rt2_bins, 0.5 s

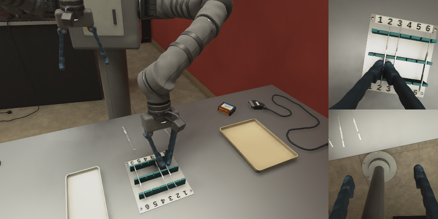R 416 0 1101, 0 0 -100, 31 -95 0, 124. L 654 261 891, 24 9 -97, 35 -94 0, 0. Camera 1075 240 1386, -81 3 -58, 3 100 2

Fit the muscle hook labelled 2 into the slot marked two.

0 128 128 128 128 128 128 0 128 128 126 128 128 128 224
